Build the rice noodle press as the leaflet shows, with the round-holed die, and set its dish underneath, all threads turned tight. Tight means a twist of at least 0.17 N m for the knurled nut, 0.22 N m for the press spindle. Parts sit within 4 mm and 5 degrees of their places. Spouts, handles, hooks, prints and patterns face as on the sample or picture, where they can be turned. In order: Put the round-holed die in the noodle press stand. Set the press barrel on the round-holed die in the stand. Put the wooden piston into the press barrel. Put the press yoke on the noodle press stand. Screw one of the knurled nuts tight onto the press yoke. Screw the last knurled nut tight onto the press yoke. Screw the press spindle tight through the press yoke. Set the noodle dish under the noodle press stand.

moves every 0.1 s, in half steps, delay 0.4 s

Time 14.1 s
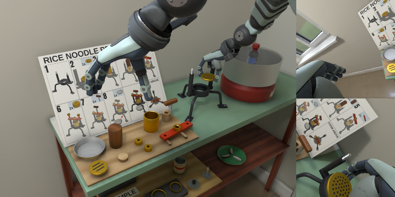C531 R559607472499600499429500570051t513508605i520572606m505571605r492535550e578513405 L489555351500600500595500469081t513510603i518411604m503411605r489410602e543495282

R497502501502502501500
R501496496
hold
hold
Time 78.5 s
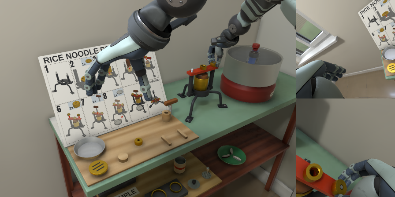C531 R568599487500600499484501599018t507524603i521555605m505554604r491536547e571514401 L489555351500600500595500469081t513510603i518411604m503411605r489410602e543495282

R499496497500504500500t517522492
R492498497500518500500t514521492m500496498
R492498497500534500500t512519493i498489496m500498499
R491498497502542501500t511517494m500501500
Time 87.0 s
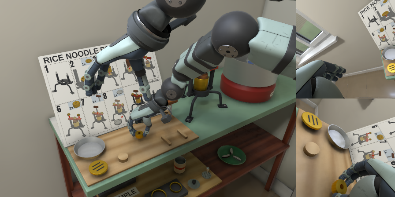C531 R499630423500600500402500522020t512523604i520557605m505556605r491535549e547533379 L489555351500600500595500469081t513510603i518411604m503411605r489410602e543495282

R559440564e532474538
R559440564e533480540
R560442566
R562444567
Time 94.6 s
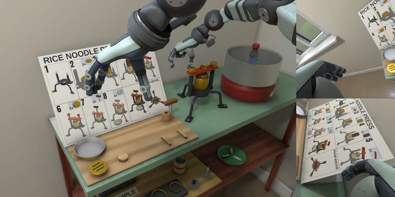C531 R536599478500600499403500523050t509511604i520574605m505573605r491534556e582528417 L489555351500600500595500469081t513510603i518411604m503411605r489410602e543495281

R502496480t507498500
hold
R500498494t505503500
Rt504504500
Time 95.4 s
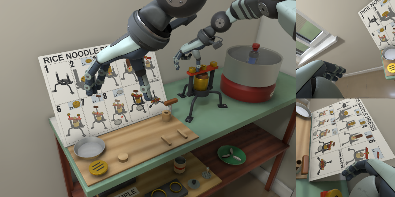C531 R540599474499600499403500523060t513500604i520574605m505573605r491534556e579524413 L489555351500600500595500469081t513510603i518411604m503411605r489410602e543495281

R495496490t501507501
R489496482t500508501
R483496482
R477496486t500509500
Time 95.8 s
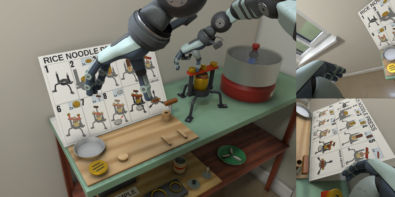C531 R540599474499600499403500523059t514502604i520574605m505573605r491534556e579524413 L489555351500600500595500469081t513510603i518411604m503411605r489410602e543495281

R474498496t498509500
R475498506t497508500
R480500515t496505500
R489498522t496503500
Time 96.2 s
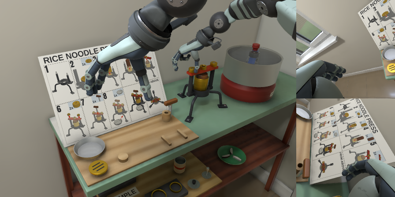C531 R537598471499600499403499523058t516503605i520574605m505573605r491534556e577523411 L489555350500600500595500469081t513510603i518411604m503411605r489410602e543495281

R501498523t498497500
R511496523t499495500
R521498513
R528498503t500495500
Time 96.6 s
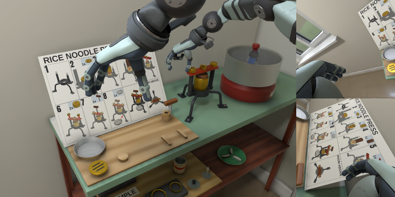C531 R532599474500600499403500523050t513511605i520574605m505573605r491534556e578527414 L489555351500600500595500469081t513510603i518411604m503411605r489410602e543495282

R530498493t501493500
R528498486t502492500
R521498480t504491499
R515498473
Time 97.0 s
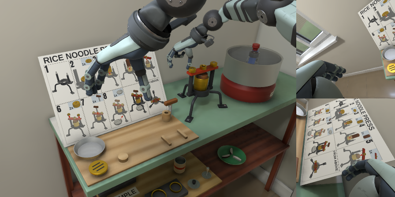C531 R535598478500600500403500523050t511511605i520574605m505573605r491534556e582530417 L489555351500600500595500469081t513510603i518411604m503411605r489410602e543495281

R504496470t506496499
R493496470t506499500
R487498477
R482498484t503503501
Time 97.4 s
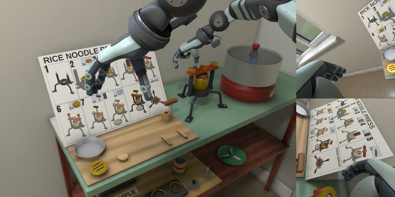C531 R540599476499600499403500523059t510502604i520574605m505573605r491534556e581526415 L489555351500600500595500469081t513510603i518411604m503411605r489410602e543495281

R478498491t501504501
R477498499t499505501
R479498508t498507500
R482498517t496508500
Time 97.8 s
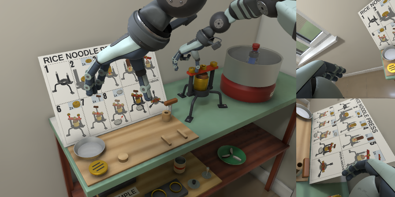C531 R537598471499600499403499523062t516499604i520574605m505573605r491534556e577523411 L489555351500600500595500469081t513510603i518411604m503411605r489410602e543495281

R492498525t495507500
R505500529t494504500
R518498521t495501500
R526498511t497501500i500498500m500498500
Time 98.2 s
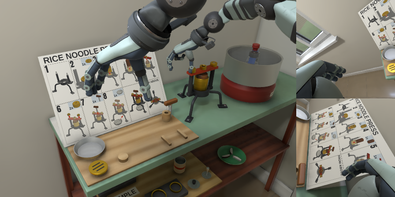C531 R532598473500600499403500523056t518504604i520574605m505573605r491534556e577526413 L489555350500600500595500469081t513510603i518411604m503411605r489410602e543495282

R516498508t498499500
R503498511t500499500m500499500
R510498509t501498500i500498500m500498500
R530498499t502500500m500499500
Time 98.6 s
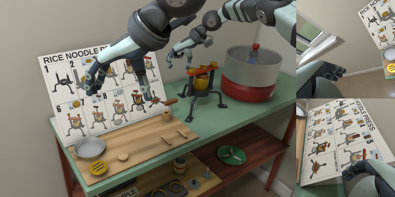C531 R534599478500600499403500523050t512511604i520573605m505573605r491534556e582530417 L489555351500600500595500469081t513510603i518411604m503411605r489410602e543495281

R541498484t501502500i500496500m500496500
R540494473t501508500r500500499
R533494464t501500500i500499500m500499500r500499500
R522498459t500502500i500497500m500498500
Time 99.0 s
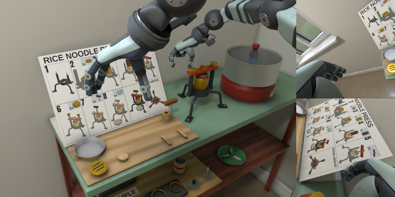C531 R538599481500600499403500523049t512509604i520571605m505571605r491534556e584532419 L489555351500600500595500469081t513510603i518411604m503411605r489410602e543495281

R513498468t500503500i500495500m500495500e477486482
Rm500495500
R504500495t500504500i500495500m500495500r500501500
Rt500507499m500497499
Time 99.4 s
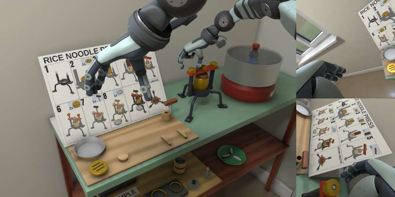C531 R544598474499600500403499523044t513512604i520568605m505569605r491533555e581523414 L489555351500600500595500469081t513510603i518411604m503411605r489410602e543495281

Rt501519496i500491499m500491498r500500498
Rt499500500i500499500m500498500r501500500
Rt500497501i500497500m500497501r500500501
Rt500500501m500501501r500500501
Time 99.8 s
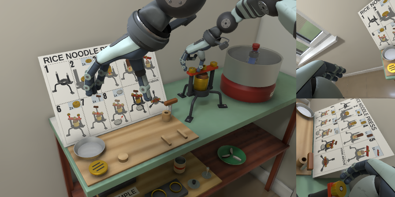C531 R544599472499600499403499524033t513517604i519562605m505563605r491534555e579523412 L489555351500600500595500469081t513510603i518411604m503411605r489410602e543495282

Rt502519495i499491498m500492498r500500499
Rt504535486i498483495m500485494r500500497
Rt505540479i498481493m499482492
Rr500500498
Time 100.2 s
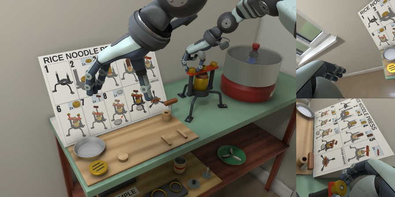C531 R544598472499600499403499523027t513519605i520558605m505559605r492534556e579523412 L489555351500600500595500469081t513510603i518411604m503411605r489410602e543495281

Rt504538479i498479492m499482492r500500498
Rr500500498
Rt503535482i497480493m501483493r500500498
Rt503533484i497483494m500485494r500500498
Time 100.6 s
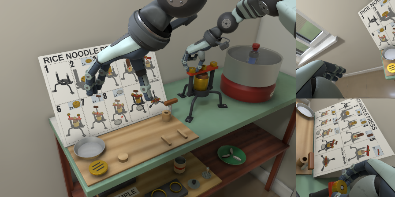C531 R545599472499600499403500524019t514524604i519556605m504556604r492534553e579523412 L489555351500600500595500469081t513510603i518411604m503411605r489410602e543495281

Rt502528488i497486496m500488495r500500498
Rt502523491i499489496m500491496r500500498
Rt501518494i499492497m501493497r500501498
Rt501514496i499493498m501495498
